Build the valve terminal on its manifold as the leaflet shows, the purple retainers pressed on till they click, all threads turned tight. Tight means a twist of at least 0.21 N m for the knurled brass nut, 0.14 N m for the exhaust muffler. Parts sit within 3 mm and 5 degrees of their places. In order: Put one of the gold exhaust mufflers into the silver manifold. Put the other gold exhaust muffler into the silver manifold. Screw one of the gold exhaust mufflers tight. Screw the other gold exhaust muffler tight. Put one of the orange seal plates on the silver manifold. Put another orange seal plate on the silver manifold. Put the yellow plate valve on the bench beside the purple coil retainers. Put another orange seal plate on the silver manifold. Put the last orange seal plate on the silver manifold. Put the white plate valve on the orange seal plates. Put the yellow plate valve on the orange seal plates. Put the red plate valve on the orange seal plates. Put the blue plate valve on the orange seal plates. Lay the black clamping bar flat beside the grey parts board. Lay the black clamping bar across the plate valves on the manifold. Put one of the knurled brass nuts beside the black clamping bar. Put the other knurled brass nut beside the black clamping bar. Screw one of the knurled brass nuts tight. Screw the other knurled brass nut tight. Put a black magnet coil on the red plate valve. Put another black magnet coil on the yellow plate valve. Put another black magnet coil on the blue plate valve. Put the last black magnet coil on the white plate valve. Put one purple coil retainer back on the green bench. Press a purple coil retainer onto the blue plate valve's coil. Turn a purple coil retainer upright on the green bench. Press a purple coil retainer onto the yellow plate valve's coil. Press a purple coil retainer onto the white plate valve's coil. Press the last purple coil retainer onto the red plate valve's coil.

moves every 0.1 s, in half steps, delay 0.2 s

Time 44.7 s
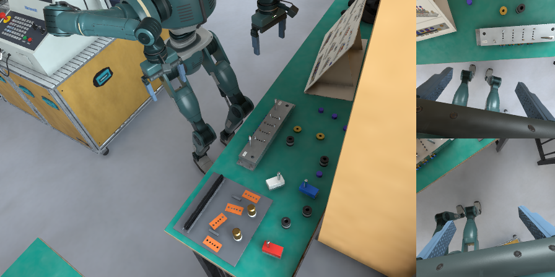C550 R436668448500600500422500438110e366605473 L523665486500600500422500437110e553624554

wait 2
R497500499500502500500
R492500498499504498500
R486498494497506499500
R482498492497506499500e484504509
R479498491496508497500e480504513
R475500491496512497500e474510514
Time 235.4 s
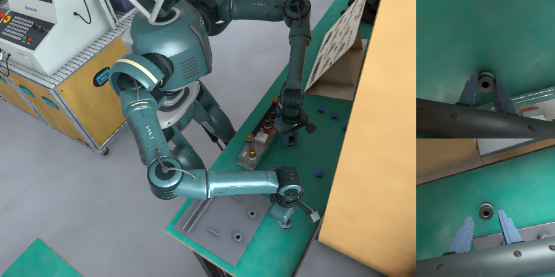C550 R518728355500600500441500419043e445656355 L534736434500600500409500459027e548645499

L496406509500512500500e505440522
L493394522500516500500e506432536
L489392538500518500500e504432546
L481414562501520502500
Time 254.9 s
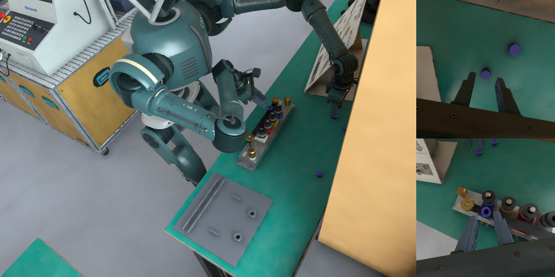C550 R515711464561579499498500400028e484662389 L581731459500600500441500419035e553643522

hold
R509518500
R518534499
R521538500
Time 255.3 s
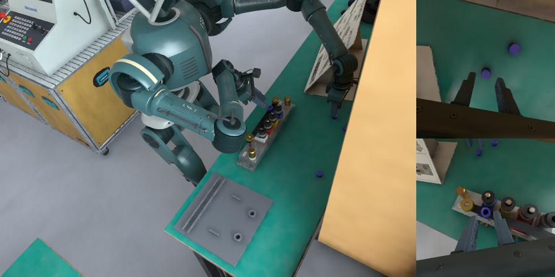C550 R515711463562579499498500400028e484662389 L581731460500600500441500419035e553643522

R516528500
R509518500
R506512499500500500483e495510496
hold
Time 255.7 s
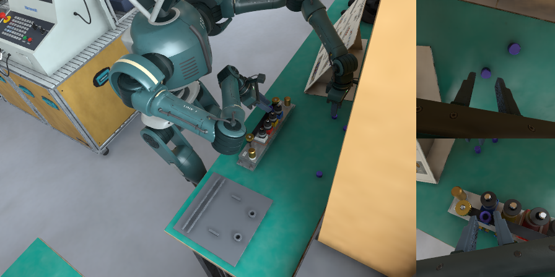C550 R519718463561579499498500400028e483664390 L581731460500600500441500419035e553643522

hold
hold
hold
R500494500
R498486501 L499504498
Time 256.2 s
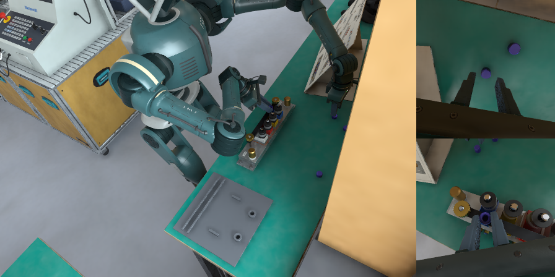C550 R520719463561579499498500400019e483665389 L581731460500600500441500419035e553643522

R494476501 L501518497
R491466500501500502500 L502534499500498500500
R494454494499500512500 L500534500
R501448486499502523500 L500526500
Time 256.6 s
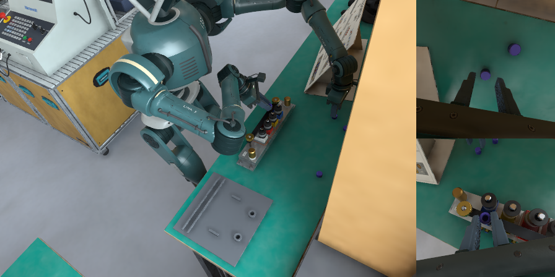C550 R519716463561579499498500400019e483664389 L581733459500600500441500419035e553644521

R506448469503520535500 L500516500
R510456456506540540500 L500514500500500500476
R512468446508552541500
R513480441511558537500
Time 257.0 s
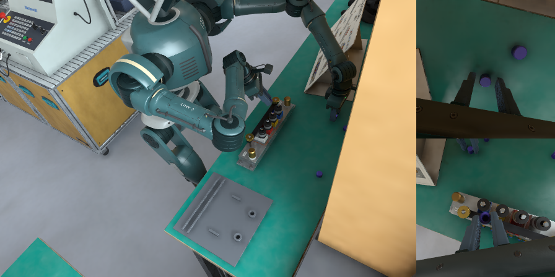C550 R519705459545589495489500401019e484657387 L581738459500600500442500419035e553647520

R512490434514562535500
R513496432518564533500e481490469
R513502432521564530500
R514504429523564526500 L500496500
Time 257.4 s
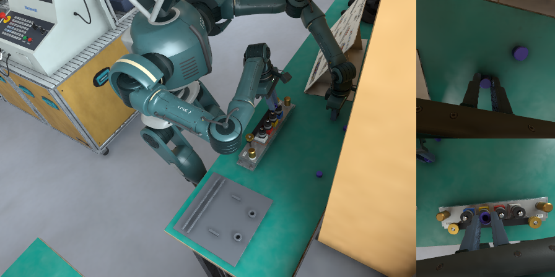C550 R522702446516598491449500414019e482656384 L581739459500600500442500419019e553648520

R512510425527564522500 L500472500
R511512424530564518500 L498444501
R511516424531562515500 L491414500
R513518423533562514500 L479396500
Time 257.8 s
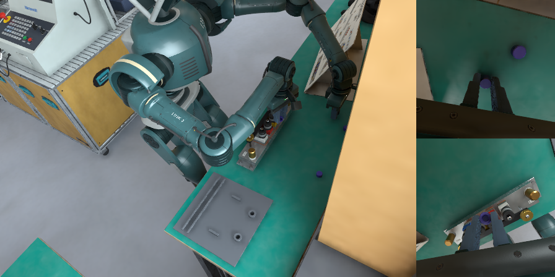C550 R525703431497600506416500446019e476658376 L581735459500600500442500419019e553647520

R513522423534562509500 L463392499e496430530
R510526422534562504500 L442402502
R509530420534560500500 L414430501
R509534420537558496500 L395460500
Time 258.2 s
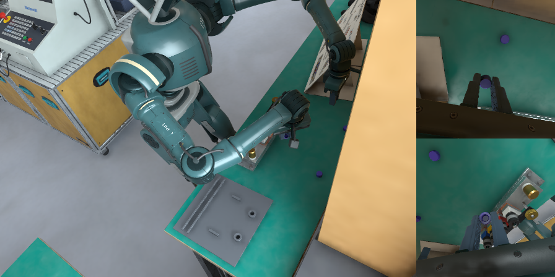C550 R527707415497595532401500489019e464664367 L575715459500600499442500419019e553635526

R508540423535556493500 L382486500
R508546423534552491500 L380498501
R508550430532542487500 L380502501e496482488
R506556435531532486500 L382504500500502500500
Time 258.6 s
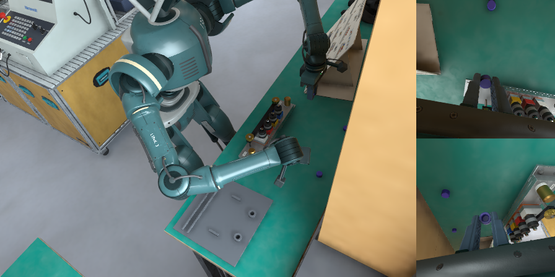C550 R529715399517584552405500530019e447671360 L553707459500600500442500419019e551627531

R504558448526520486500 L395508500
R502556461523508488500 L416512500
R502552474518500491500 L452518499
R501544486514500492500 L481520499
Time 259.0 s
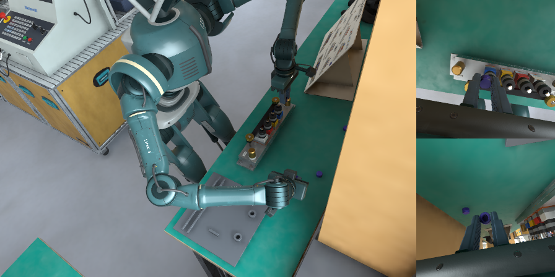C550 R530726387535569563413500549019e437679360 L531708460501600500441500419019e551624527

R501528493 L498514501
R499510498501500497500
R500500500
R500500500500500500500
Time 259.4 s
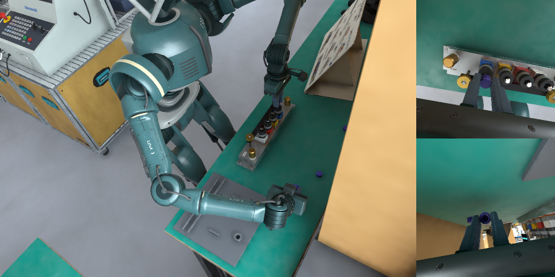C550 R530734384538562569413500549019e437684364 L526711460500600500441500419019e551625524

hold
hold
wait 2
R500508500
R500514500
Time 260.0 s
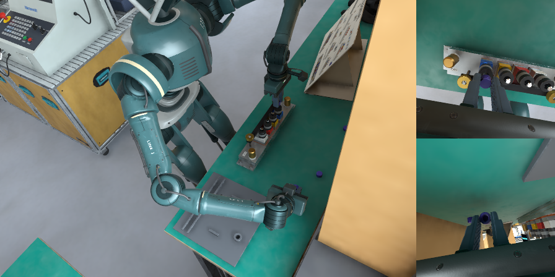C550 R530734384538562569413500549019e437684364 L527711460500600500441500419019e551625524

R500516500 L500504500
R500512500 L502506499
R500508500 L502506499
R500506500500500500511 L500506500
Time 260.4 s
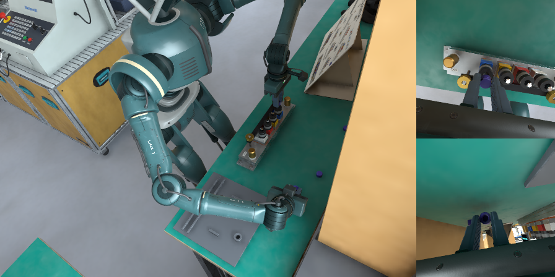C550 R530736384538562569413500549019e438685364 L527711460500600500441500419019e551625524

L500506500
L500506500
L500506500
L500506500
